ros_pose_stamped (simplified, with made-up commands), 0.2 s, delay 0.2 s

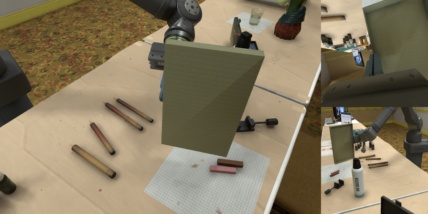R 596 307 977, 53 -74 -41, 81 58 1, 2. Camera 852 66 1302, -52 46 -72, 65 76 1
pose: {position: {x: 0.5958, y: 0.3065, z: 0.9766}, orientation: {x: 0.385, y: 0.745, z: -0.247, w: 0.485}}
gripper: {position: 0.0017}

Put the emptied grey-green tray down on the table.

pose: {position: {x: 0.5126, y: 0.3243, z: 0.9794}, orientation: {x: 0.472, y: 0.774, z: -0.216, w: 0.363}}
gripper: {position: 0.0000}
